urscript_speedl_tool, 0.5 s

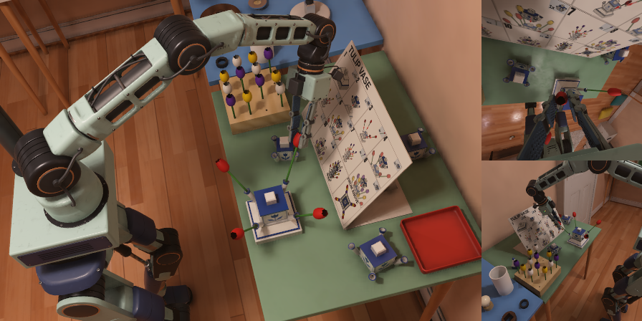R 12 1072 793, -21 87 -44, 64 -22 -74, 27. Base. Camera 1212, -11 82 56, 99 13 0

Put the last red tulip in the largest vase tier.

speedl(in_tool([-0.007, 0.000, 0.041, 0.00, 0.00, 0.00]), a=5)
rq_move(215)
set_base([0.000, 0.000, 0.000])
